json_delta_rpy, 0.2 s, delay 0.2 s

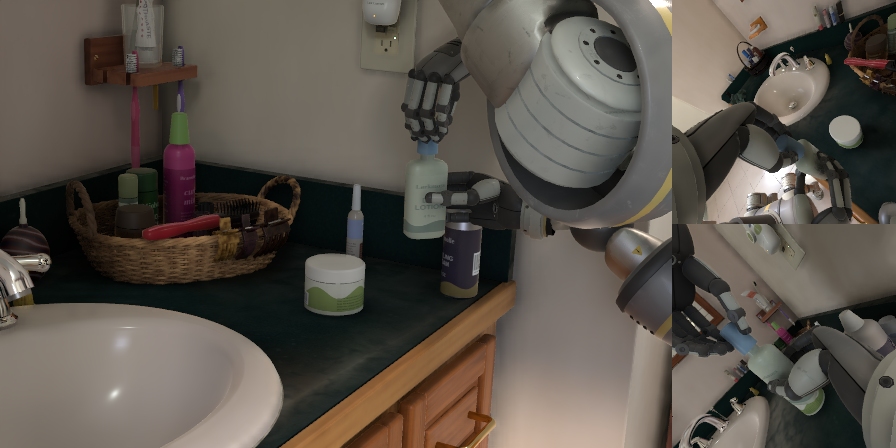R 528 44 1016, 24 97 -2, 97 -24 6, 23, tips 12 19 105, 17 55 106, 3 55 105, -11 55 102, -23 53 92. L 526 49 1090, 5 3 -100, 8 -100 -2, 14, tips 13 -26 104, 18 -54 106, 3 -51 105, -11 -47 102, -23 -49 92. Camera -510 802 1318, 82 -50 -26, -51 -86 4

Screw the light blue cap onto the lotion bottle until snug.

{"right": {"position": {"x": 0.0, "y": 0.1, "z": 0.0}, "grip": 0.10}, "left": {"position": {"x": 0.0, "y": -0.1, "z": -3.5}, "grip": 0.00}}
